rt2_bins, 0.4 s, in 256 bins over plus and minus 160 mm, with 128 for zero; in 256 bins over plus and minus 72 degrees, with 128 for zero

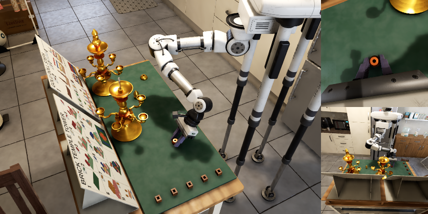R 525 323 30, 51 20 -84, 37 -93 0, 30. Base. Camera 577 1128 1058, 1 -71 -71, -100 -1 -1

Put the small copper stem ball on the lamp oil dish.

0 140 124 177 128 128 128 254 128 128 128
